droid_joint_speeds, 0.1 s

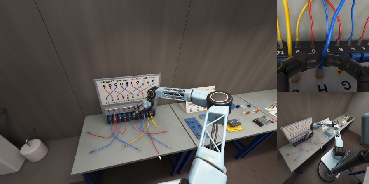R joints 48 76 73 96 -69 58 -54, 793 15 191, 10 26 -96, -10 96 24, 4, tips 0 -15 157, 30 113 166, 0 13 159, -30 112 167. Torso joints 686. Base. Head -9 36. Camera 27 190 1003, 80 -12 -58, -15 -99 0

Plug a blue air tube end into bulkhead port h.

[0.01, -0.01, 0.00, 0.03, 0.00, -0.01, 0.01, 0.85, 0.000, -0.023, 0.000, 0.000, 0.000, 0.000, 0.000, 0.000, 0.000, 0.000, 0.000, 0.000, 0.000, 0.000, 0.000, 0.00, 0.00, 0.00]
